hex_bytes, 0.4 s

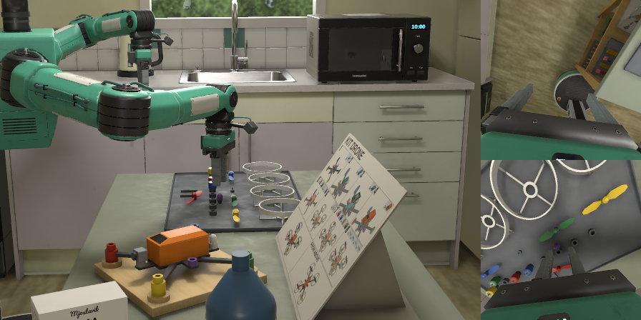R -57 479 1727, -1 100 -1, -33 -1 -94, 31. L -318 318 2282, 0 100 0, 25 0 -97, 110. Base. Camera 1341, 0 24 97, 100 1 0

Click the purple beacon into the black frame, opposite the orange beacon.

7D277F84280A810879B7D800800800800800800000800800800
